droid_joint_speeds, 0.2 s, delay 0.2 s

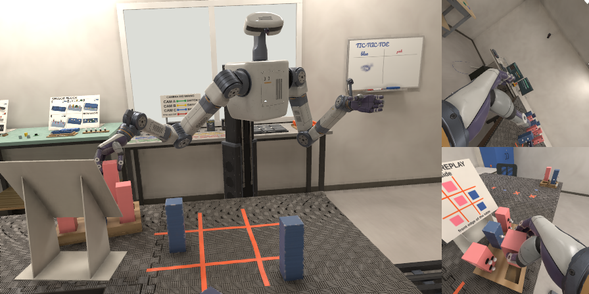R joints -42 20 89 107 38 -65 64, 61 -777 188, 56 -25 -79, -40 -92 1, 43, tips 14 17 124, 21 74 126, 4 75 126, -13 75 122, -28 70 109. L joints 1 16 1 133 -130 38 -105, 507 131 361, 37 -92 16, -93 -38 -1, 96, tips 15 12 123, 21 -106 124, 4 -106 125, -13 -107 122, -28 -104 102. Torso joints 739. Base. Camera 1175 -1172 534, -75 61 -25, 64 77 -5

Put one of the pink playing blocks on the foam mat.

[0.17, -0.22, -0.36, 0.69, -0.47, -0.31, 0.45, 0.72, 0.000, 0.000, 0.000, 0.000, 0.000, 0.000, 0.000, 0.000, 0.000, 0.000, 0.000, 0.000, 0.000, 0.000, 0.000, 0.00, 0.00, 0.00, 0.01, -0.01, 0.01, 0.01, 0.00, 0.000, 0.000, 0.000, 0.000, 0.000, 0.000, 0.000, 0.000, 0.000, 0.000, 0.000, 0.000, 0.000, 0.000, 0.000, -0.002, 0.000, 0.000, 0.00]
